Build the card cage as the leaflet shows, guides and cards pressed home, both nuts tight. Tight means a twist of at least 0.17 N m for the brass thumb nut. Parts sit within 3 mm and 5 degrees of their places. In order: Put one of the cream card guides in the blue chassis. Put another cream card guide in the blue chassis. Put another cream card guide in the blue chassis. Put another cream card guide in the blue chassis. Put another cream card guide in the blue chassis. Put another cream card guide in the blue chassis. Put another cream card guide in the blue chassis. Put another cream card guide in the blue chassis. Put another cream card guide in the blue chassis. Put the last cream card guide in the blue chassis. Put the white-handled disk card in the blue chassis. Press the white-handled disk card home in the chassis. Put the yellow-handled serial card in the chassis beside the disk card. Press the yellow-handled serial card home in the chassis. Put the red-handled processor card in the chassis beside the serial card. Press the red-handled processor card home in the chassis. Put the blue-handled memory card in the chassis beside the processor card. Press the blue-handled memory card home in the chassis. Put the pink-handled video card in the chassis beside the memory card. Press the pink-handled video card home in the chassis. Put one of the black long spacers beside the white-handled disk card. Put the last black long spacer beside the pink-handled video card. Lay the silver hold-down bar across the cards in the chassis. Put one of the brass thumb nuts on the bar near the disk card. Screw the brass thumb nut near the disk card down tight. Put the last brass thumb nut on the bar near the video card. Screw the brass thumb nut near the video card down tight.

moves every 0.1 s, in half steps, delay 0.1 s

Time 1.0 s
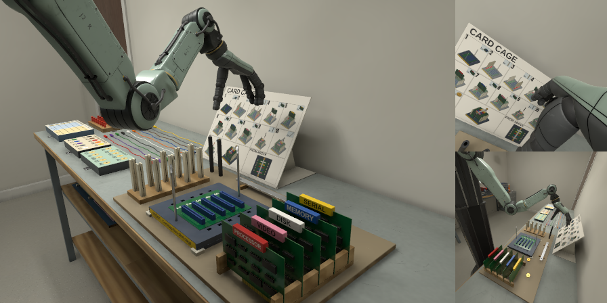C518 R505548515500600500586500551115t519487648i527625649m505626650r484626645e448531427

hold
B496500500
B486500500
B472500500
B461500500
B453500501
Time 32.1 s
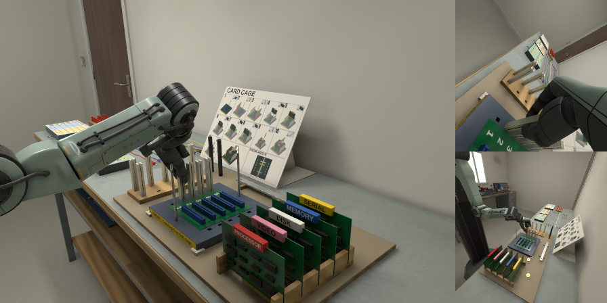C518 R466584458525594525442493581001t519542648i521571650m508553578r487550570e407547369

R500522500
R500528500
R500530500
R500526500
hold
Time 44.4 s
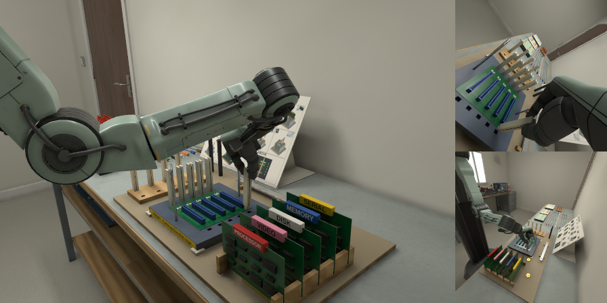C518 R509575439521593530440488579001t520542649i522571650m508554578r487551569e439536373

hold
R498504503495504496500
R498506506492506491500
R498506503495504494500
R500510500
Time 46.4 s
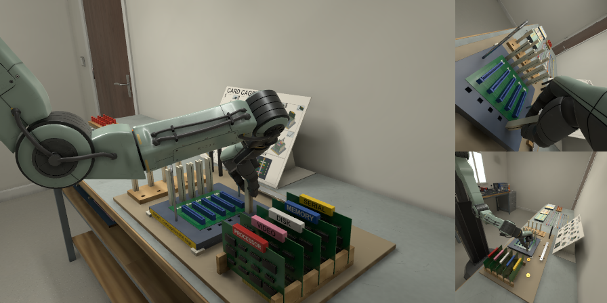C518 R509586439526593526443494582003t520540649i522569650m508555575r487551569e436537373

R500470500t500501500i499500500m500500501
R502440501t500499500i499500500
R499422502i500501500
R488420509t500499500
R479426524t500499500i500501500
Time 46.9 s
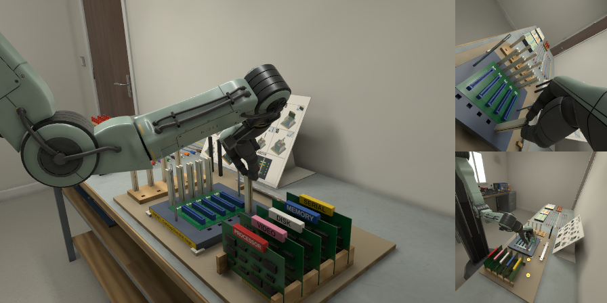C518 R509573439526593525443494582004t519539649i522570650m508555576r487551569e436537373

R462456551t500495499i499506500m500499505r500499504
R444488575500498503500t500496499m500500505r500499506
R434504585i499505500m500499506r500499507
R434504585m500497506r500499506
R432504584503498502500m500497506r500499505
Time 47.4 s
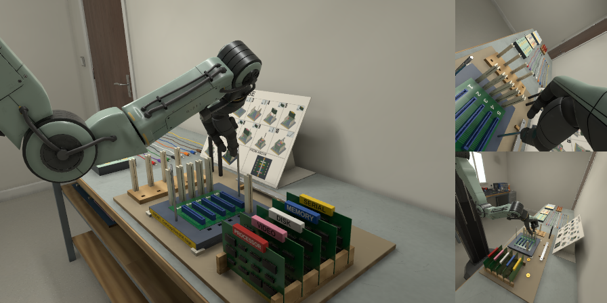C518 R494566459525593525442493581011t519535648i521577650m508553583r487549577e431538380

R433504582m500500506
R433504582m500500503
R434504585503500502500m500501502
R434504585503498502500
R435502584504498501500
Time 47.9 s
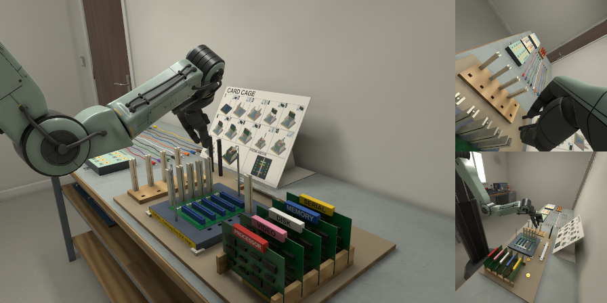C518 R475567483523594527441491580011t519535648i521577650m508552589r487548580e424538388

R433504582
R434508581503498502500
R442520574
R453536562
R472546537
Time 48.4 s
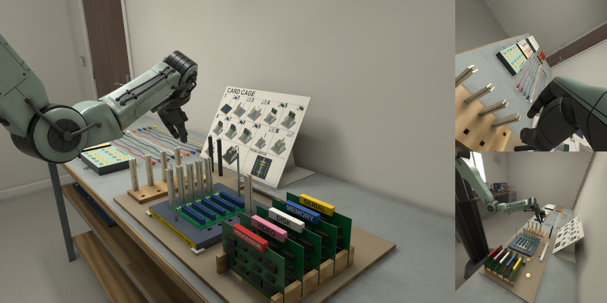C518 R459570502521594528440490580011t519535648i521577650m508552589r487548580e420536396

R492548511
R501544498
R501538496
R501522498
R500508500
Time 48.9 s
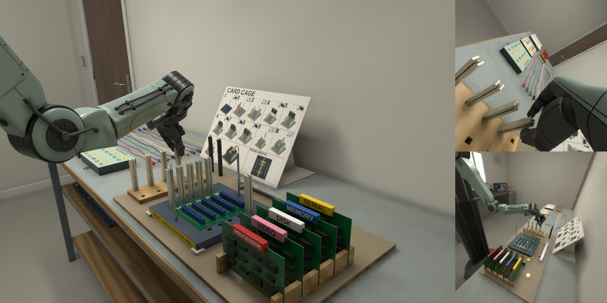C518 R457582505521593529440489580011t519535648i521577650m508552589r487548580e419537397

hold
hold
Rt500501500i500499500
Rt500504500i500496500
hold
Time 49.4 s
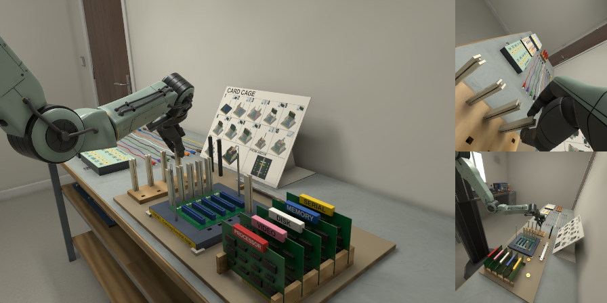C518 R457582505521593529440489580010t519535648i521577650m508552589r487548580e419537397

Rt500504500i500496500
Rt500503500i500496500
Rt500503500i500496500
Rt500503500i501496500
Rt501500500i500499500
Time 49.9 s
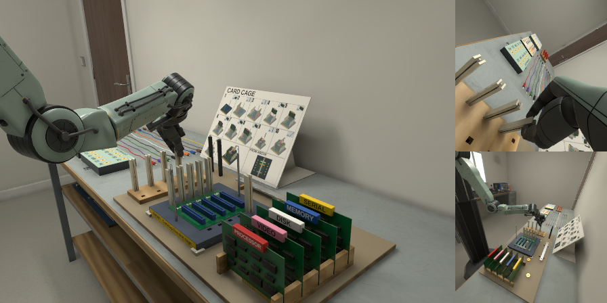C518 R457582505521593529440489580002t519540649i521571651m508552589r487548580e419537397

Rt501504499i501495499m500500498r500500498
Rt501505498i501494498m500500496r500500496
R500496500t500507498i501493498
R500476500m500500496r500500496
R500450500m500500496r500500497
R501422498m500500496r500500497
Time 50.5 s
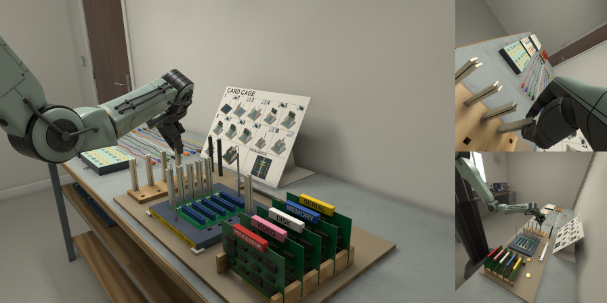C518 R457576505522593529440489580001t519541648i522569650m508552583r487548574e419536397

R502404497m500500496r500501497
R510400487
R519406472m500501497r500501498
R534424448
R548448429r500501498
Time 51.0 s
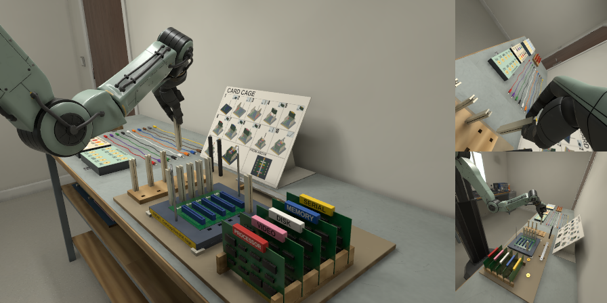C518 R461551499522593529440489580002t519541648i522569650m508553578r487550571e423534398

R557472418
R559490412
R558500409
R560504410
R560504410
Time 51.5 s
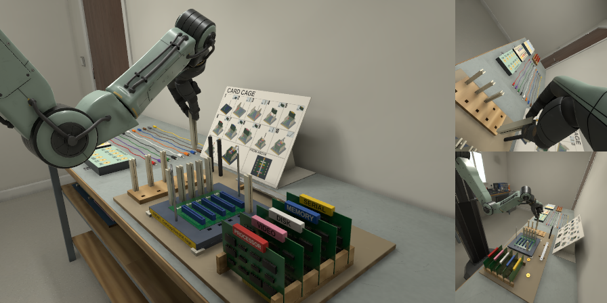C518 R475547477522593530440489579002t519541648i522569650m508553578r487550569e427536390

R560504407
R558504409
R560504410
R560508410
R558514413
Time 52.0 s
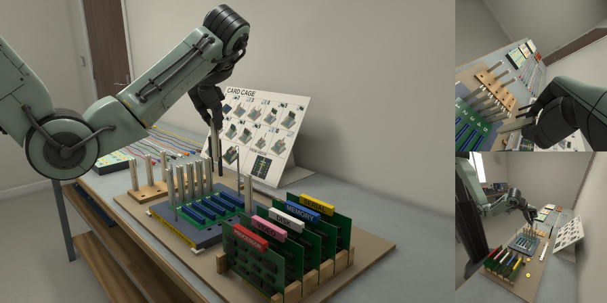C518 R491548453522593530440488579002t519541648i522569650m508553578r487550569e433537380

R554536421
R546560432
R529582454
R516594475
R506584489
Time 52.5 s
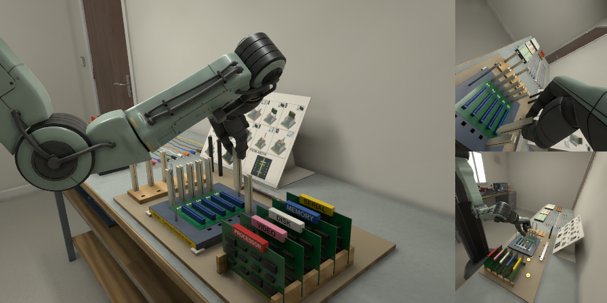C518 R503566434521593529440488579002t519541648i522569650m508553578r487550569e435538371

R500564497
R500534500t502506499
hold
hold
hold
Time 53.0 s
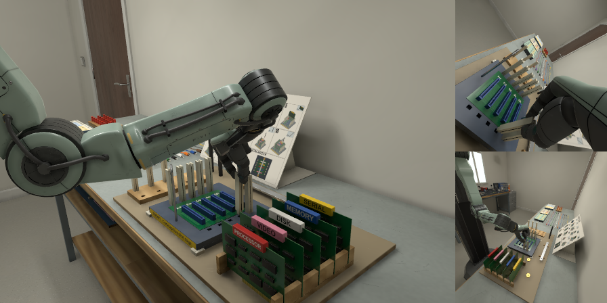C518 R503575434521593529440489580002t520541649i522569650m508553578r487550569e433539370

R498502503498502496500
R496504505496502495500
R496506502
R498510499
R501522498
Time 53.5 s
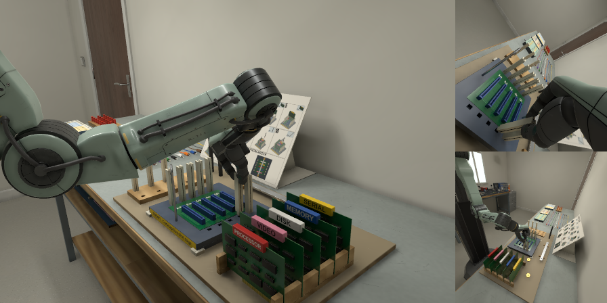C518 R503576435524593527441492580002t520541649i522569650m508553578r487550569e431540370

R500532500
R500536500
R500534500
R500522500
hold
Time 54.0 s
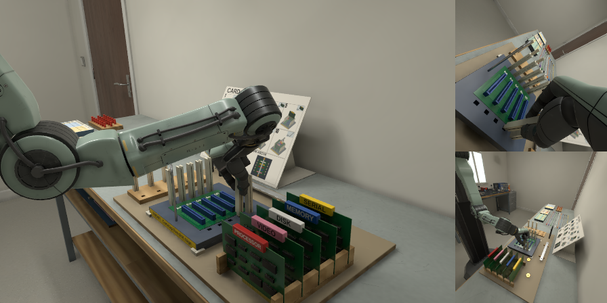C518 R503583434524593528441492580002t520540649i522569650m508554577r487550569e431540370

hold
hold
R500506503
R499498502
R499492502
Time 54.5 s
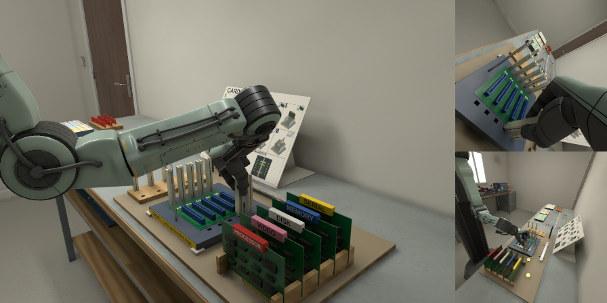C518 R503583434524593527441492580002t520540649i522569650m508554577r487550569e431540370

R502486501
Rt500507498
R500494500
hold
hold
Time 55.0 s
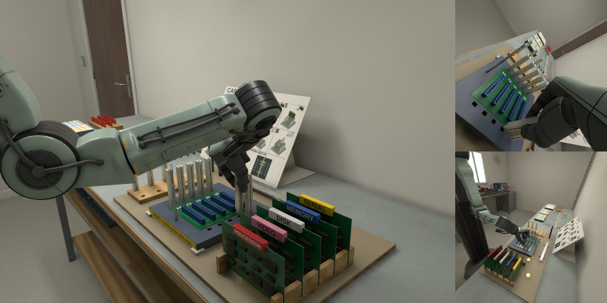C518 R503581435524593527441492580002t520540649i522569650m508554578r487550569e431540370

R500504500496502499500
R498506499492502497500
R497508500
R499510502498500499500
R500512500
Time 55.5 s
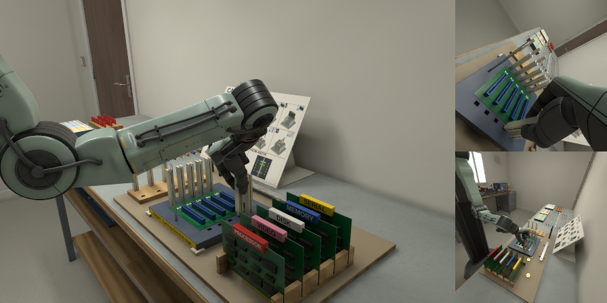C518 R503583434526594524442495581002t520540649i522569650m508554578r487550569e430540370

R500514500
hold
hold
hold
R500512500
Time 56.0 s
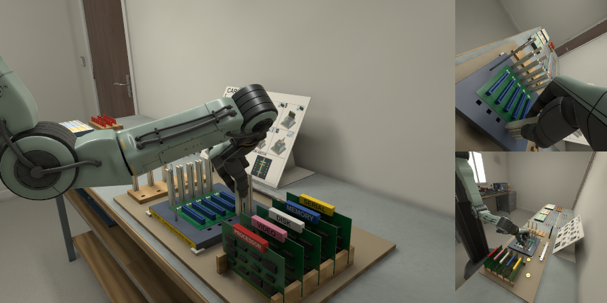C518 R503584434526594524442495581002t520540649i522569650m508554577r487550569e430540370

R500522500
R498526499
R498530499
R500526500
hold
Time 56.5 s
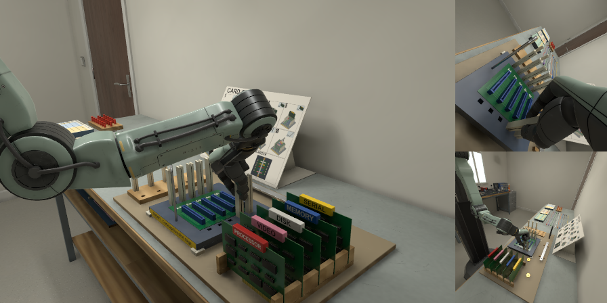C518 R503586435526593524441495581002t520540649i522568650m508554575r487550569e430540370

hold
R501498498t500504499i500498499m500500502
R501468498t500501500i500501500m500500501
R502440501t500499500
R497422500t500499500
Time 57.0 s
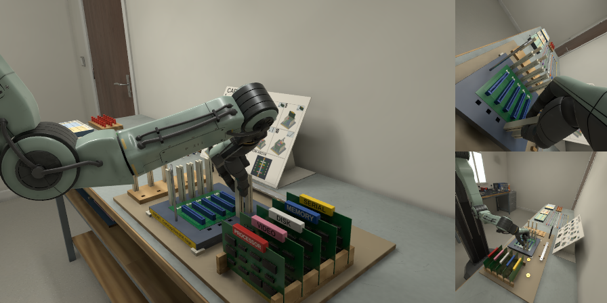C518 R503580435526594524442496581004t519539649i522570650m508555576r487550569e430540370

R490414507t500498500i500500499
R482418521i500502500r500500501
R461448548t500495500i499507500m500498504r500499505
R439480572502500501500t500497500i499507501m500499504r500499507
R427498580503500502500m500499508r500499507
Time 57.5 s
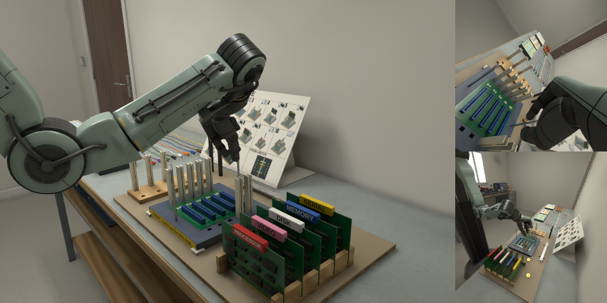C518 R494563444526594524442495581010t519535649i521575650m508553579r487549574e429540374

R426502582503498502500m500500504r500499505
R426504582503498502500r500499503
R427504580m500500503r500500502
R429504582503498502500r500500501
R429504582505498504500r500500501
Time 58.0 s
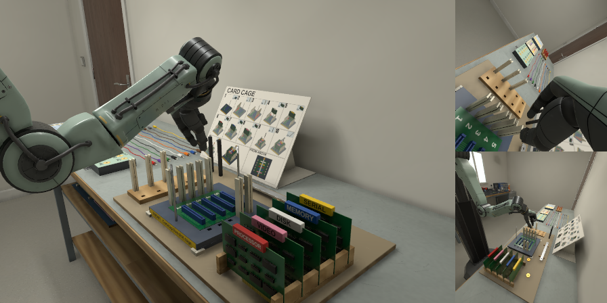C518 R474564467524594525441493580011t519535649i521577650m508553586r487549579e420542380

R426504582m499500503
R426504582504500501500
R429504582504500501500
R431508578504498501500m500500502
R438530569503498502500
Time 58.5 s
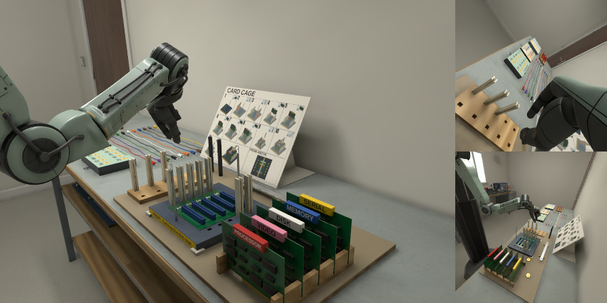C518 R456565488522593527441491580011t519535649i521577650m508553588r487548580e415541386

R451552556
R473558532
R493554510
R501546498503500500500
R502538497
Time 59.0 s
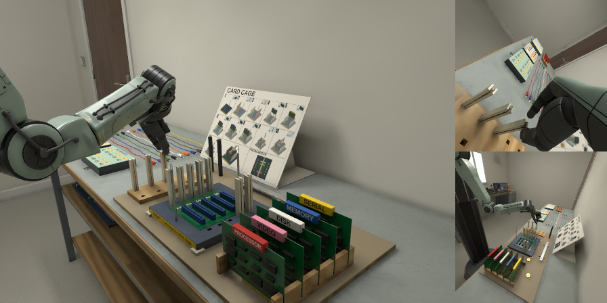C518 R447578498522593528440490580011t519535649i521577650m508552590r487548580e412541389

R501522498
R500508500
hold
hold
Rt500503500i500497500
Rt500506500i500494500
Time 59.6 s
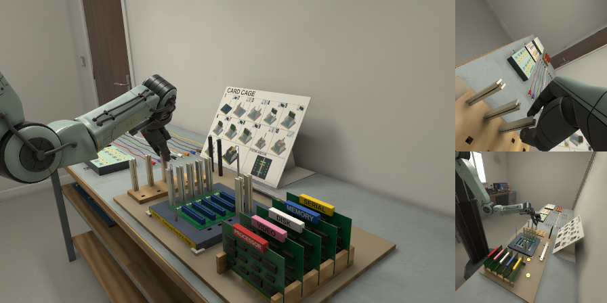C518 R447582498522593529440489580011t519535649i521577650m508552590r487548580e411542388

Ri500494500
Rt500505500i501493500
Rt500505500i501493500
Rt500502499i500497499
Rt501506498i501494497m500500498r500500498
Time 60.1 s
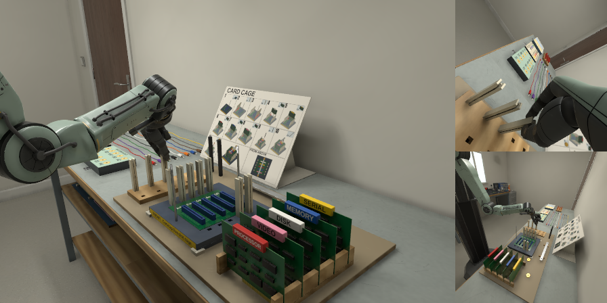C518 R447582498522593529440489580002t519540649i521570651m508553590r487548580e411542388

Rt501507497i501493497m500499496r500500496
R500496500t501508498i501493498
R500476500m500500496r500500496
R500450500m500500496r500500497
R500424500m500500496r500500497
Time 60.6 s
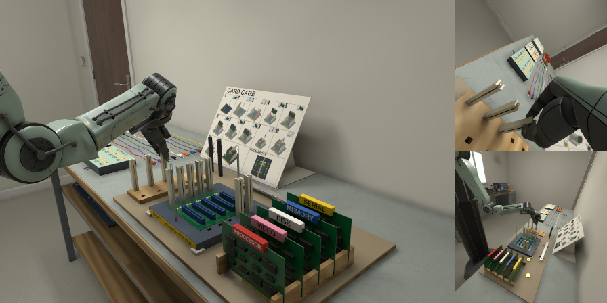C518 R447578498522593529440489580001t519541649i521569651m508552585r487549575e412542388

R501406498m500500496r500501497
R508400489
R518404476m500500497r500501497
R534422455
R550442437m500501498r500501498
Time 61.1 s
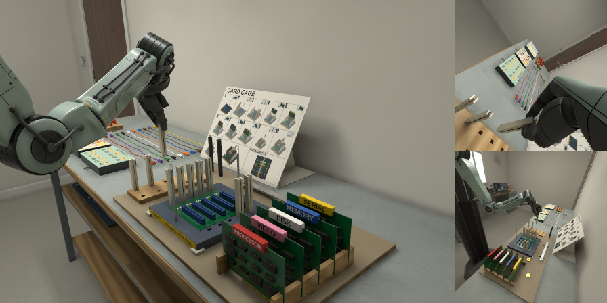C518 R450553494522593530440489580001t519541649i521569651m508552580r487550570e416539392

R559470422
R564492415
R565504414499500502500
R565504414
R565506414
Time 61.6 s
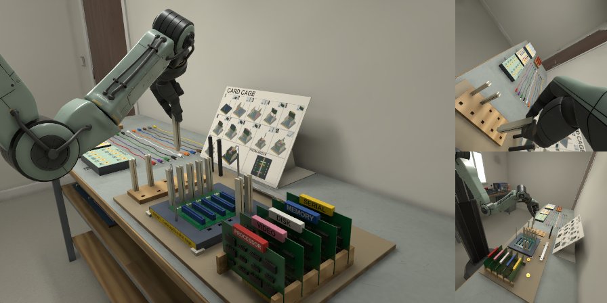C518 R466547472521593530440488579001t519541649i521569651m508553578r487551569e422540383

R565508414
R565508414
R564508415
R564510415
R564516415
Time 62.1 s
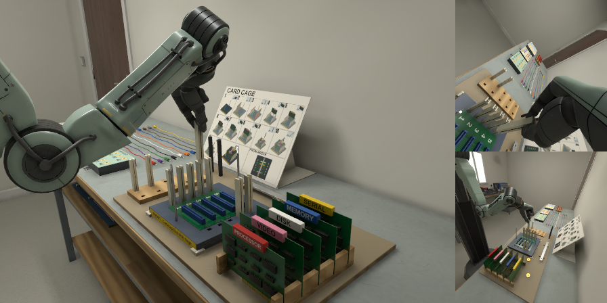C518 R483549448521593530440488579001t519541649i521569651m508553578r487551569e428540374

R559534422
R552556431
R537578450
R522590471
R508582486
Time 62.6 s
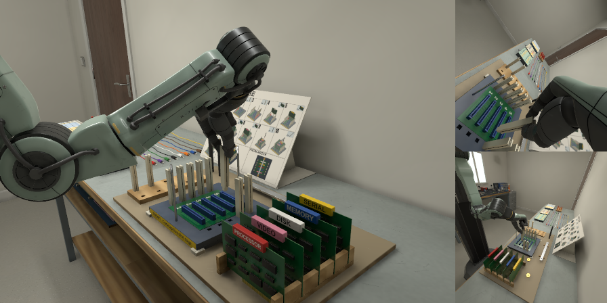C518 R496561431521593530440488579001t519541649i521569651m508553578r487551569e430540369

R501562496
R500534500
hold
hold
hold
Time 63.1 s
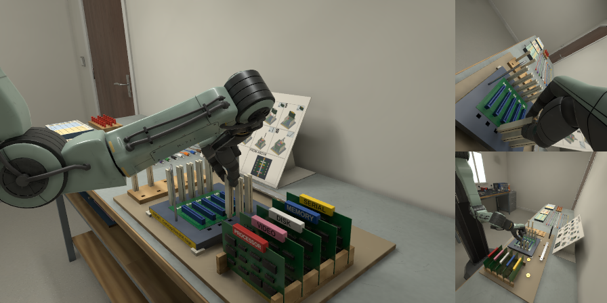C518 R497575429521593529440489579001t519541649i521569651m508553578r487551569e427542367

R498502503500502497500
R498506503498504496500
R499508502498504496500
R500510500
R500520500
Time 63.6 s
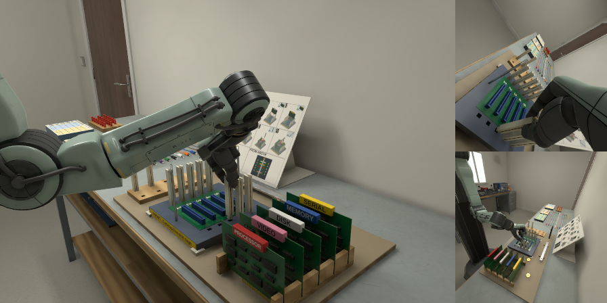C518 R497576430524593528442491581001t519541649i521569651m508553578r487551569e425542367

R500532500
R498538499
R498534499
R500522500
hold
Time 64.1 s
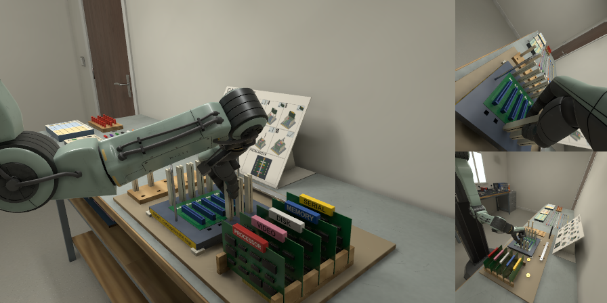C518 R497583430524593528442491581001t519541649i521569651m508553578r487551569e424543367

hold
R502514501t503507499
R502524501
R500528500
R500532500t500508498i501493498
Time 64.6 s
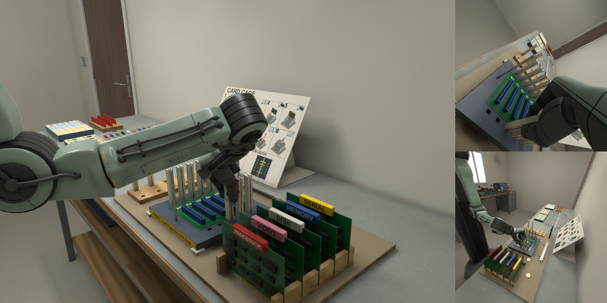C518 R497585430525593528442491581002t520540649i522569650m508554577r487551569e424543367

R499532502
hold
hold
hold
R500500500t500504499i500497499m500500502
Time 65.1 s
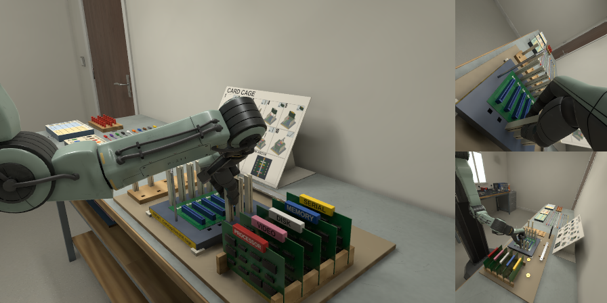C518 R497586430525593528442491581003t519539649i522568650m508554575r487551569e423543367

R500474500t501500500i500501500m500500501
R502446501t500499500
R500426500500500500500t500499500
R496420502t500499500i500500499
R490422510t500499500i500501500
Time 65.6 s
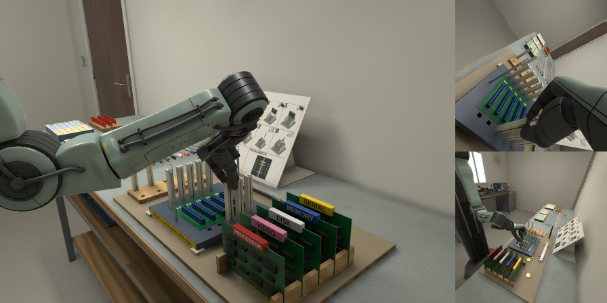C518 R497574430524593527442491581005t520538650i522569650m508554576r487551569e425543367

R470442533t500496499i499506500m500498503r500499504
R447466558t500496499i499508500m500499504r500499506
R431486568502498501500t500498499m500499509r500499507
R426498572502498501500m500501506r500499506
R426504572m500501505r500499504
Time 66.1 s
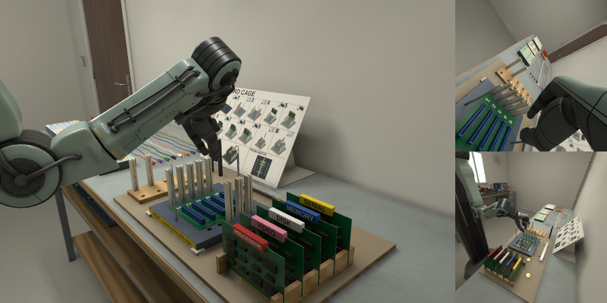C518 R484563443524593527442491581011t519535649i521577650m508553583r487549576e422543370

R429504572m500500503r500499503
R430506570503498502500m500500503
R429504572
R429504572m500500502
R427504570
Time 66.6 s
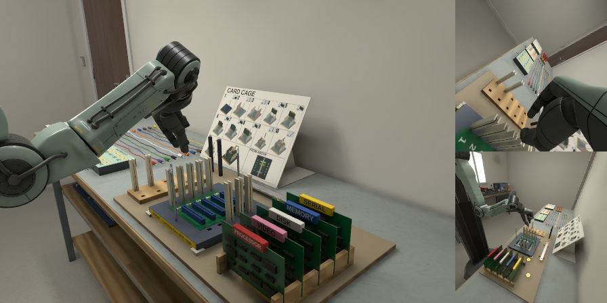C518 R464564463523593528441490580011t520535648i521577650m508553588r487548579e413545374

R429504572
R429504572502498501500m500499501
R429506572
R431510568503498502500
R445534556
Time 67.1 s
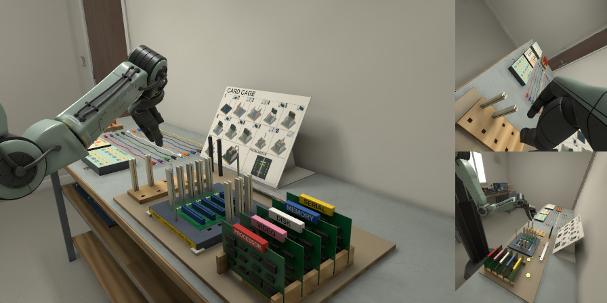C518 R442565485522593528441490580011t520535648i521577650m508552590r487548579e407545380

R461558538
R481560518
R496550505
R501542498
R501534498
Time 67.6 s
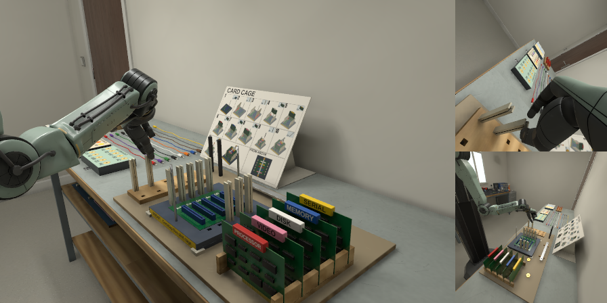C518 R437579490521593529440489579011t519535648i521577650m508552590r487548579e405545379

R500520500
hold
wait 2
Rt500503500i500498500
Rt500504500i500496500
Rt500504500
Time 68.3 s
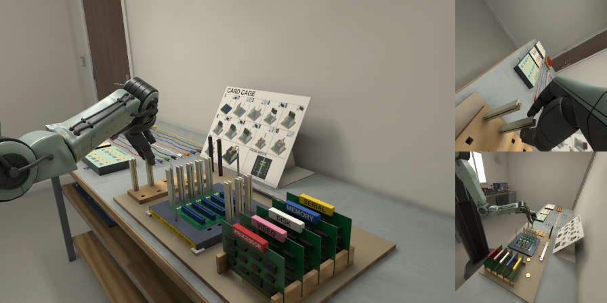C518 R437582490521593529440489579008t520537648i521576650m508552589r487548579e404545379

Rt500504500i500496500
Rt500503500i501496500
Rt500503500i501496500
Rt500504500i501496500
Rt500502499i500498499
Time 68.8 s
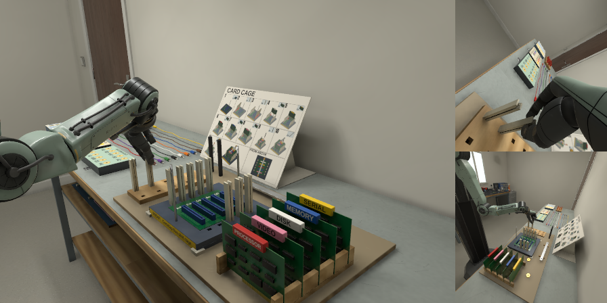C518 R437582490521593529440489579002t520541649i522571650m508552589r487548579e404545379

Rt500505498i500495498m500500497r500501497
Rm500499496r500500496
R500486500t501506499i501494499
R500464500m500500496r500500497
R500436500m500500496r500500497
